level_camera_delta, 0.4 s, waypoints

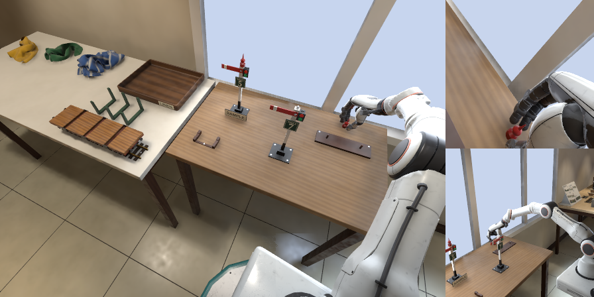R 578 709 683, -1 100 7, -6 -7 100, 25, tips 21 43 177, 34 89 178, 9 89 178, -14 57 93, -30 56 84. Base. Camera 738, 0 80 60, 100 0 0

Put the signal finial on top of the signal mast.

R500503500500500500498t500503500i500497500m499497500r500500500l500501500 B500500500
